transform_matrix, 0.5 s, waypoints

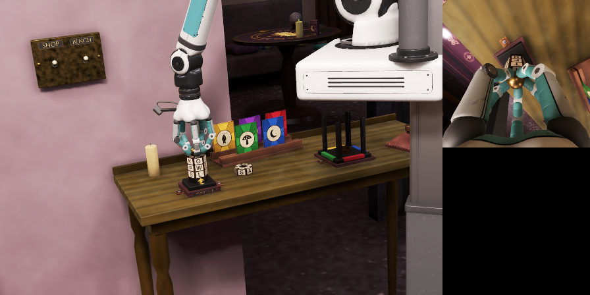R 569 -93 120, 0 0 -100, -66 -75 0, 24, tips 0 -20 146, 17 -10 145, 14 14 146, -8 18 145, -20 -3 146. Base. Camera -208 1381 632, 41 -86 -29, -91 -40 -9
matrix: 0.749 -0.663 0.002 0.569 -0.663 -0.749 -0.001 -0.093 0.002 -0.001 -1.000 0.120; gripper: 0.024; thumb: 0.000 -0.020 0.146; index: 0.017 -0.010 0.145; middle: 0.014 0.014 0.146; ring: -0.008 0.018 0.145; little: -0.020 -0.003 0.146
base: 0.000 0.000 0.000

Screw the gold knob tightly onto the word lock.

matrix: 0.740 -0.672 0.002 0.568 -0.672 -0.740 -0.001 -0.092 0.002 0.000 -1.000 0.120; gripper: 0.012; thumb: 0.000 -0.021 0.146
